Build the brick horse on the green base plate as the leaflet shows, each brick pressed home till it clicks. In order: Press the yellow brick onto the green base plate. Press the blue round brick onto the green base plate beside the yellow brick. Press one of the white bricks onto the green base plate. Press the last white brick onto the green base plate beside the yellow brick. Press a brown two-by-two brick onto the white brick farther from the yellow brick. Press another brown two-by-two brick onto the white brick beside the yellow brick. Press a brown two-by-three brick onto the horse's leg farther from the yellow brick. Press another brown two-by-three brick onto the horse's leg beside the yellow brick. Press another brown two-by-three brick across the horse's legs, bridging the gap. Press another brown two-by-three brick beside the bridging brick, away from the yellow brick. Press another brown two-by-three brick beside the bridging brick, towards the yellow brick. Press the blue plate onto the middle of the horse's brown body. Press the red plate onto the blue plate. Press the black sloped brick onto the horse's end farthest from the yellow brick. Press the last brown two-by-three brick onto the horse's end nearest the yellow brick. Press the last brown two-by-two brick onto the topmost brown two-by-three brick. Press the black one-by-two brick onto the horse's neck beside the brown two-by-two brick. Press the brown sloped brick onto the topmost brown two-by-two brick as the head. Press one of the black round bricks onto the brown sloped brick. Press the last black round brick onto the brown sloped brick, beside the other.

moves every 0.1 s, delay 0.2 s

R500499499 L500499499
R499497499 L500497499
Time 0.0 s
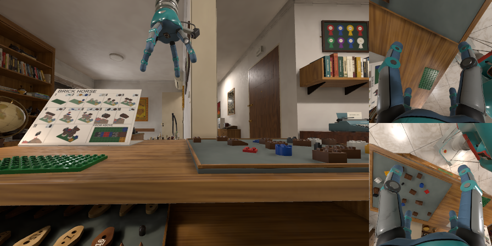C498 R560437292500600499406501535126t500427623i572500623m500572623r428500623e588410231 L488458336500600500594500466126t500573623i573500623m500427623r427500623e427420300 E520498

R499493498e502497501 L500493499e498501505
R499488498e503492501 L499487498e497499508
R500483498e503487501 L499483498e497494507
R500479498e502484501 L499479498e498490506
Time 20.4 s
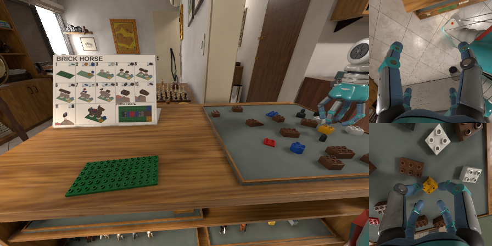C527 R635553356501600498542497409043t500472624i528500623m500528623r472500623e626453302 L401449226501600500581500559126t500573623i573500623m500427623r427500623e386428164 E465528

hold
hold
R499505502m500499500
R498512503
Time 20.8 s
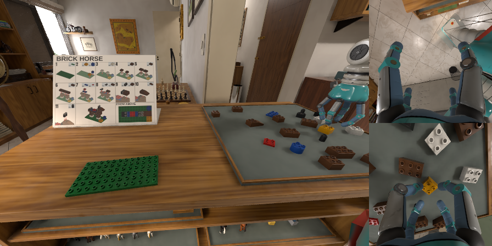C527 R635553356501600498542497409043t500472624i528500623m500528623r472500623e626453302 L401449226501600500581500559126t500573623i573500623m500427623r427500623e386428164 E465528

R498515502
R499515500
R500511500
R501510498
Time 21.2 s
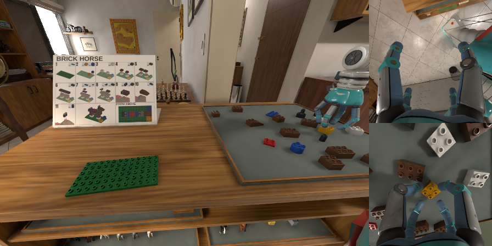C527 R634558357501600498542498409042t500473623i528500623m500527623r472500623e624455307 L401449226501600500581500559126t500573623i573500623m500427623r427500623e386428164 E465528

hold
Rt500496502
Rt500494503
Rt500492504
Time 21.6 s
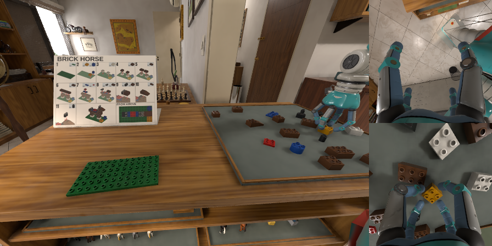C527 R634559358500600500542500409037t500477621i528500623m500527623r472500623e624455307 L401449226501600500581499559126t500573623i573500623m500427623r427500623e386429165 E465528

R500504500498499500500
R500495499t500499500
R500489499t500502499
R500485500
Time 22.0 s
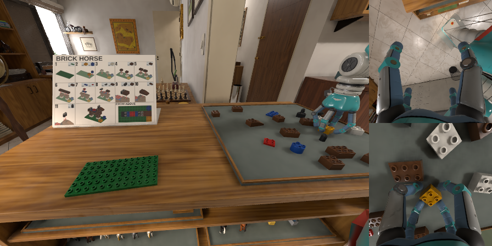C527 R634561357500600497543497410044t500470624i528500623m500527623r472500623e623456308 L401448226501600500581500559126t500573623i573500623m500427623r427500623e386428164 E465528

R500482500
R501484500
R501488499
R500493499
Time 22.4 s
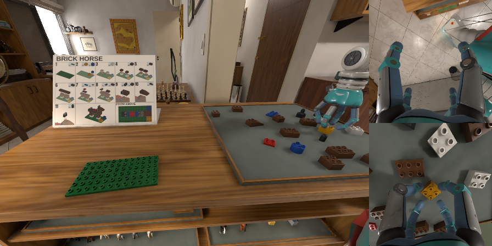C527 R634555357501600497543497410042t500472623i528500623m500527623r472500623e625454304 L401448226501600500581500559126t500573623i573500623m500427623r427500623e386428164 E465528

R500496500
hold
hold
hold
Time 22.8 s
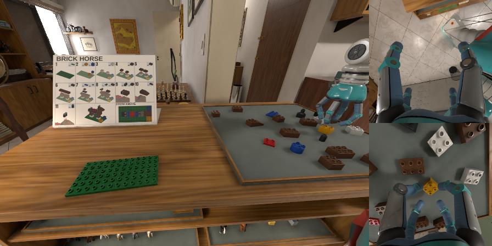C527 R634553357500600497543497410042t500472623i528500623m500527623r472500623e626453303 L401449226501600500581500559126t500573623i573500623m500427623r427500623e386428164 E465528

R500495499t500499500m500501500
R500492499
R500496498
R500502498
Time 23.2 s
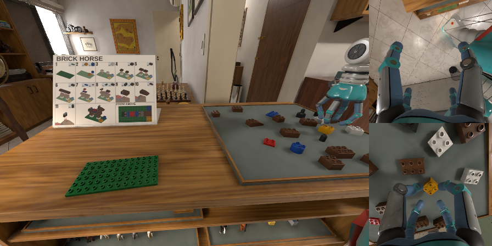C527 R634552357500600497543497410042t500472623i528500623m500528623r472500623e626452302 L401449226501600500581500559126t500573623i573500623m500427623r427500623e386428164 E465528

R501504499
R501503500
hold
hold
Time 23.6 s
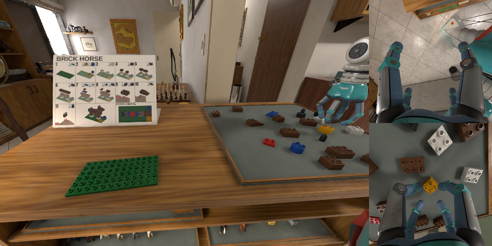C527 R634553357500600497543497410044t500471623i528500623m500528623r472500623e626453303 L401449226501600500581500559126t500573623i573500623m500427623r427500623e386428164 E465528

hold
R500506500t500501500m500499500
R500513501
R500516501
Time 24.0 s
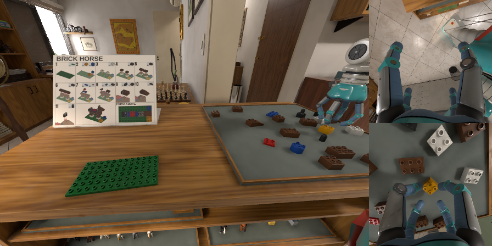C527 R634553357500600497543497410044t500471623i528500623m500528623r472500623e626453304 L401449226501600500581500559126t500573623i573500623m500427623r427500623e386428164 E465528

R500516500
R501511500
R501507500
R500503499
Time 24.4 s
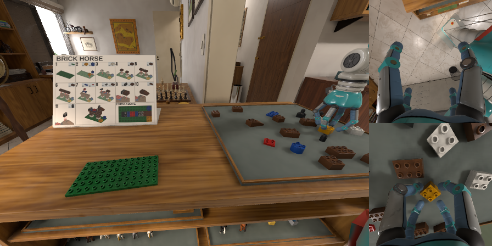C527 R634559357500600497543497410042t500472623i528500623m500527623r472500623e624455307 L401449226501600500581500559126t500573623i573500623m500427623r427500623e386428164 E465528

hold
hold
hold
Rt500505500i495500500m500495500r505500500
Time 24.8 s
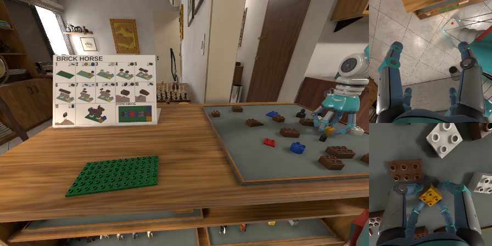C527 R634562357501600497543497410042t500472623i528500623m500527623r472500623e623456308 L401449226501600500581500559126t500573623i573500623m500427623r427500623e386428164 E465528

hold
Rt500505500i495500500m500495500r505500500
Rt500505500i494500500m500494500r506500500
Rt500505500i494500500m500495500r506500500
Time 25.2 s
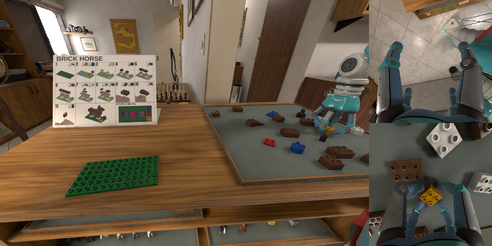C527 R634562357501600497543497410034t500476623i525500623m500524623r475500623e623456308 L401449226501600500581500559126t500573623i573500623m500427623r427500623e386428164 E465528

Rt500505500i494500500m500494500r506500500
Rt500501499i498500499m500497499r502500499
Rt500513493i482500490m500481490r519500490
Rt500524485i467500477m500466476r533500477
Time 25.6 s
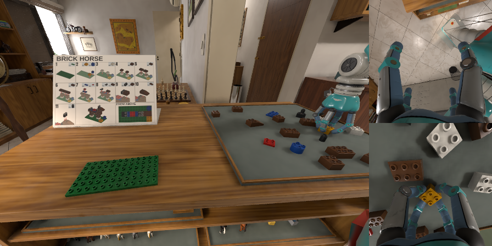C527 R634561357501600497543497410029t500479624i521500624m500521624r479500624e623456308 L401449226501600500581500559126t500573623i573500623m500427623r427500623e386428164 E465528

Rt500531478i460500466m500459465r541500466
R500497500t500530480i461500469m500460467r540500468
R500495500t500529480
R500488499
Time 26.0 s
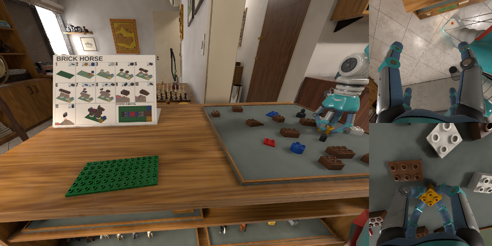C527 R634561357501600497543497410025t500481622i519500622m500519623r481500622e623456308 L401449226501600500581500559126t500573623i573500623m500427623r427500623e386428164 E465528

R500480499
R495472497
R484467494
R471469491500501500500
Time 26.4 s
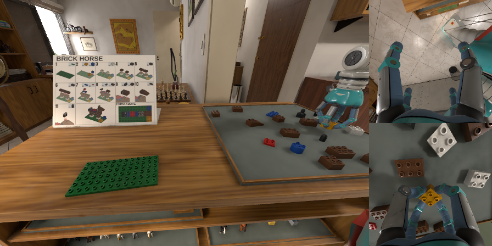C527 R633554357500600497543497410025t500481622i519500622m500519623r481500622e626453303 L401449226501600500581500559126t500573623i573500623m500427623r427500623e386428164 E465528

R459478488500502500500
R451488485500502501500
R448494485500502501500
R448497485500503500500
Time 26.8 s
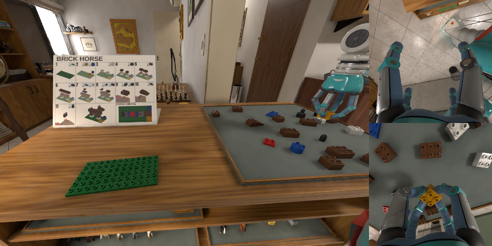C527 R617545352500600498541498409025t500481622i519500622m500519623r481500622e629449295 L401449226501600500581500559126t500573623i573500623m500427623r427500623e386428164 E465528

R447499486499503500500
R447500486499503501500
R447501487500503501500
R447501487500503500500
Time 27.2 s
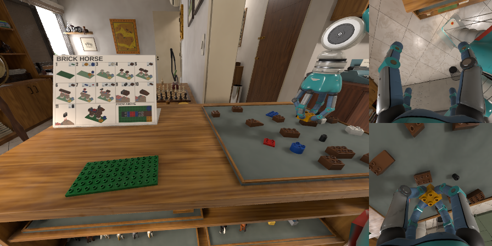C527 R594544346500600498537498407025t500481622i519500622m500519623r481500622e628449298 L401449226501600500581500559126t500573623i573500623m500427623r427500623e386428164 E465528

R447500487500503500500
R447500487500503501500
R447500486499504501500
R448501486499504500500e475509532
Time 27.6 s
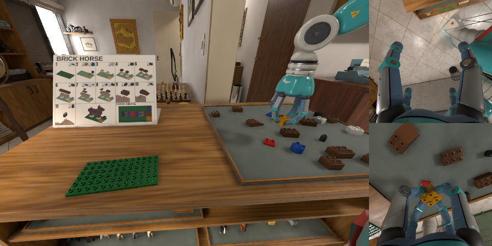C527 R571545340500600498533498406025t500481622i519500622m500519623r481500622e622452308 L401449226501600500581500559126t500573623i573500623m500427623r427500623e386428164 E465528

R447501486500503500500e470508533
R447500486500503501500
R448501484500504501500
R449501484500504500500
